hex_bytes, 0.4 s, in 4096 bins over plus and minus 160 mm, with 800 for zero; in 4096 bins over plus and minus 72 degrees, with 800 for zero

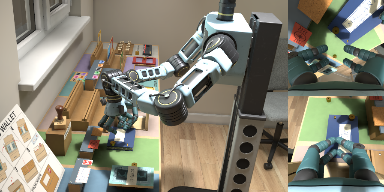R -30 748 1291, 2 71 -71, -100 0 -2, 0, tips 18 -6 130, 19 7 130, -19 8 130, -19 -5 131. L -65 708 1155, 12 98 -13, 76 0 64, 31, tips 18 23 109, 19 -24 109, -19 -24 109, -19 25 109. Base. Camera 795, 2 42 90, 100 -6 0

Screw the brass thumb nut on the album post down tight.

800800800800800800FFF8008008008008008008008008008008008008668808727757FE507BE98068068058008117FB80080E7F98007E7802800800800
